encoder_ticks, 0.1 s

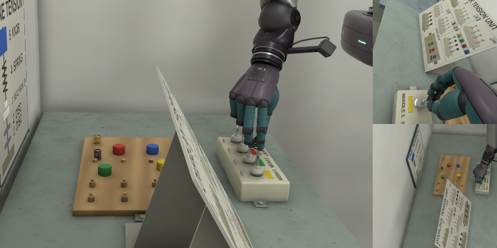R joints 15 52 16 136 -49 -30 -22, 334 119 96, 0 0 -100, 45 89 0, 7, tips 15 36 124, 24 58 126, 6 58 125, -10 43 56, -22 42 51. Torso joints 842. Base. Camera 511 1062 423, -4 -95 -30, -100 3 5
2214,2635,2232,3591,1494,1712,1802,7,15,36,124,24,58,126,6,58,125,-10,43,56,-22,42,51,842,0,0,2048

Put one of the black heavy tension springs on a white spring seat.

2206,2643,2228,3591,1502,1708,1795,0,16,46,121,22,52,123,6,53,123,-10,44,55,-22,42,51,842,0,0,2048
